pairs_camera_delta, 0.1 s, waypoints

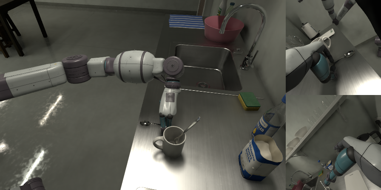R -1 168 213, 50 -40 77, 86 33 -39, 119, tips 21 -14 152, 30 130 154, 6 130 155. L 91 134 786, -2 82 58, 10 -57 81, 5, tips 24 -39 133, 27 -75 136, 8 -55 93. Camera 637, 0 -73 -68

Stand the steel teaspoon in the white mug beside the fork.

R: position x=+0 y=+0 z=+0 | L: position x=+0 y=+0 z=+0 grip=-2 thumb thumb_x=+0 thumb_y=+0 thumb_z=+0 index index_x=+1 index_y=+4 index_z=+0 middle middle_x=+0 middle_y=+0 middle_z=+0
